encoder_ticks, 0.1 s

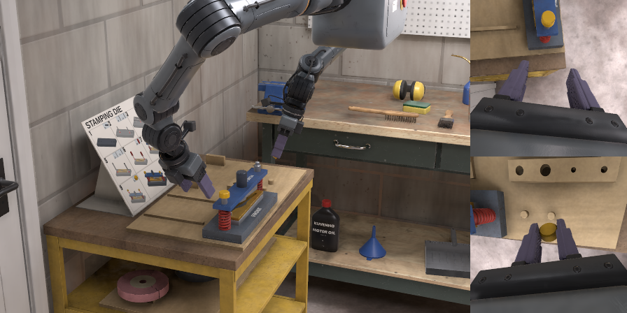R joints 15 61 -71 119 -23 -46 -91, 283 -208 956, 29 18 -94, 24 -96 -11, 27. L joints 80 75 -125 106 -39 20 -166, 300 319 1035, -14 -56 -82, -97 24 0, 60. Torso joints 671. Base. Camera -415 1792 1710, 36 -87 -34, -92 -38 -1
2217,2741,1236,3405,1787,1521,1015,27,2961,2896,621,3257,1608,2278,156,60,671,0,0,2048

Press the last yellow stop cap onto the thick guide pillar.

2169,2741,1178,3428,2072,1532,783,0,2961,2896,621,3257,1608,2278,156,60,671,0,0,2048
